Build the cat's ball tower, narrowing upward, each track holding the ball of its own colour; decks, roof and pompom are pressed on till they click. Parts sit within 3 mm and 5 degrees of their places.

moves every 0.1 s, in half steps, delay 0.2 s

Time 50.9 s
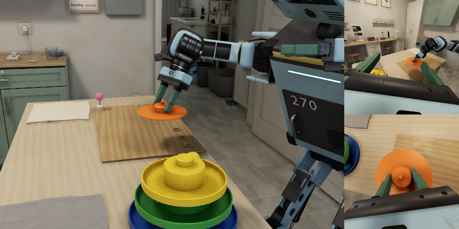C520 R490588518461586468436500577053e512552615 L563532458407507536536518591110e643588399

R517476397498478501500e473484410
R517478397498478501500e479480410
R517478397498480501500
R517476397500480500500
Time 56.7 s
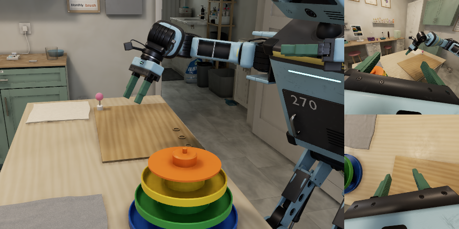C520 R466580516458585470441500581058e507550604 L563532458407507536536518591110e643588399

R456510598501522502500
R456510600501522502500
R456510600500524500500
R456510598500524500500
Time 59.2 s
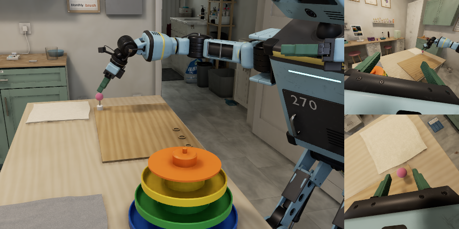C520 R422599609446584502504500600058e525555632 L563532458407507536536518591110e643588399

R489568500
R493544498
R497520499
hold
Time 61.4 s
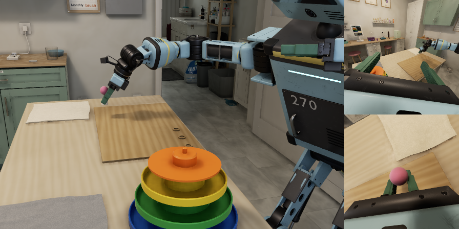C520 R430605587446584497495500600025e524557630 L563532458407507536536518591110e643588399

R545480398498476501500
R546480400498476501500e479492478
R546480400499476498500e476492471
R546476400500476500500
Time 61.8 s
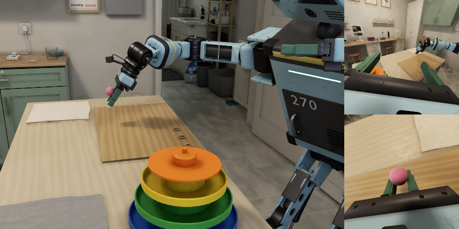C520 R441599561447584486475500597025e521557627 L563532458407507536536518591110e643588399

R547480399500476500500
R546478400500478500500
R547478397499478498500
R547478399499476498500
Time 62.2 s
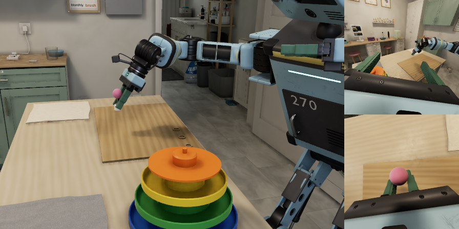C520 R452594539451584477458500591025e516556620 L563532458407507536536518591110e643588399

R546478400500476500500
R547478399498476501500e472492436
R547480399498476501500e474490437
R547480399500476500500e475492428
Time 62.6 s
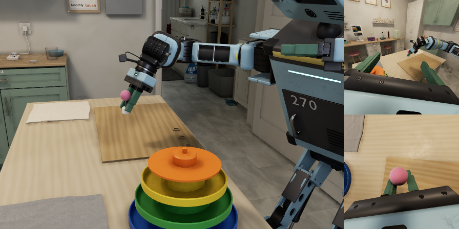C520 R462589517456584469442500582025e509557608 L563532458407507536536518591110e643588399

R546480401500478500500e478494425
R546476401498476501500e483490425
R548480401500476500500
R548478401500478500500
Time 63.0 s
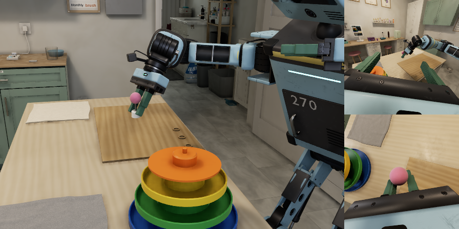C520 R471585497461584462430500572025e504555593 L563531458407507536536518591110e643588399

R548478401498476501500
R547478399497476499500
R546478401500478500500
R548478401500478500500e511480410
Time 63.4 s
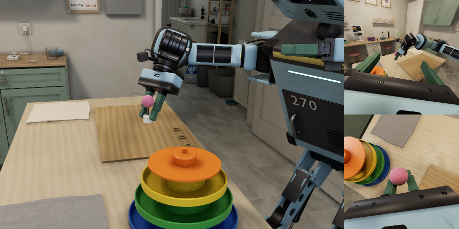C520 R484580472470584455417500556025e502553574 L563532458407507536536518591110e642588399

R548478401498476501500
R546478401498478501500
R546478401498480501500
R547478403498484501500
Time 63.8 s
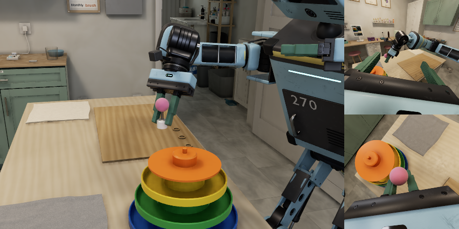C520 R494575450479584450409500540025e504549554 L563532458407507536536518591110e643588399

R545482408498488501500
R535490427
R522494451
R511498477500500500500
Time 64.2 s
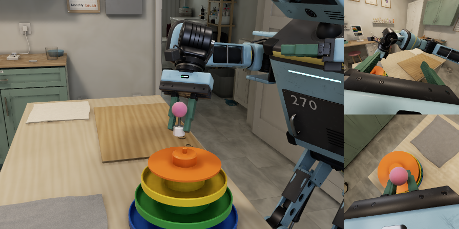C520 R505571429484584448405501530025e512546534 L563532458407507536536518591110e643588399

hold
hold
hold
R499512496
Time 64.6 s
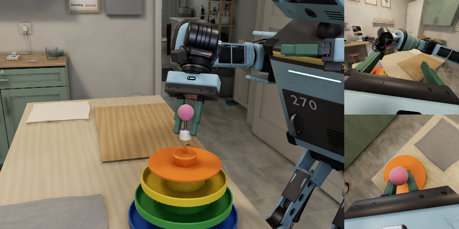C520 R507571425484584448405501530025e516545528 L563532458407507536536518591110e643588399

R499524492503502501500
R500528494
R499522498
R498522501
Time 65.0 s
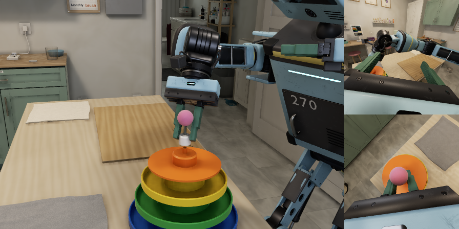C520 R507574424484585449405500530025e517546527 L563532458407507536536518591110e643588399

R500522500
R500528500
R498524501
R498516501
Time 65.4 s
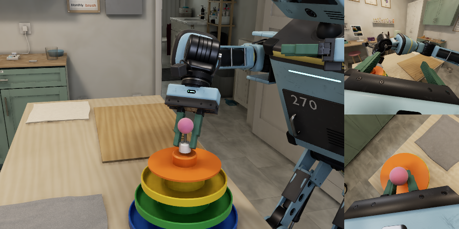C520 R507579424484584449405500531025e516549527 L563532458407507536536518591110e643588399

hold
hold
R498508501
R499502503502500499526
R501500502
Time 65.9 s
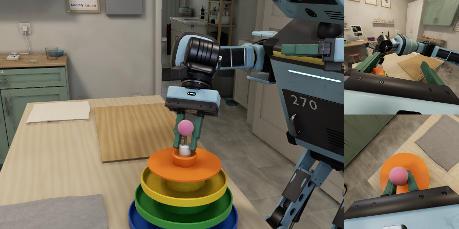C520 R507579424483584448405500531025e516550528 L564532458407507536536518591110e643588399

R500498500502500499500
hold
R503496501500500500529
R503482507
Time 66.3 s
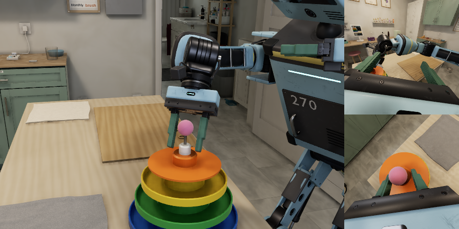C520 R507579424484584449405500531051e516549527 L563532458407507536536518591110e643588399

R504462518
R508438527
R511422534
R512416538
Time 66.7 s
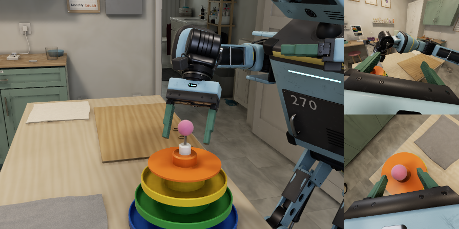C520 R508573427483584449405500531080e515547529 L563532458407507536536518591110e643588399

R512416538
R511416536
R513422534
R510440526
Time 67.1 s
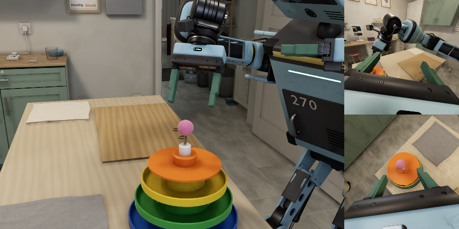C520 R510554435483584449405500531080e514538534 L563532458407507536536518591110e643588399

R506462517
R501482508
hold
hold
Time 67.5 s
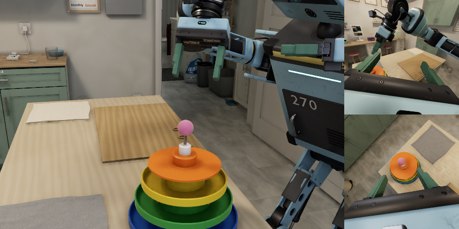C520 R512542440483584449405500531080e514531537 L563532458407507536536518591110e643588399

hold
hold
hold
hold
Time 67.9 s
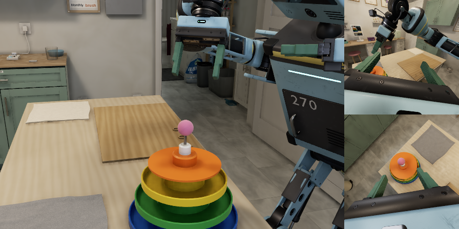C520 R512542440484584449405500531080e514531537 L563532458407507536536518591110e643588399

hold
hold
hold
hold
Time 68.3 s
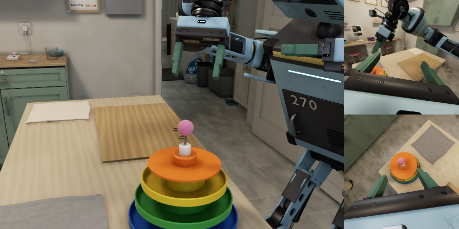C520 R512542440484584449405500531080e514531537 L563532458407507536536518591110e643588399

done
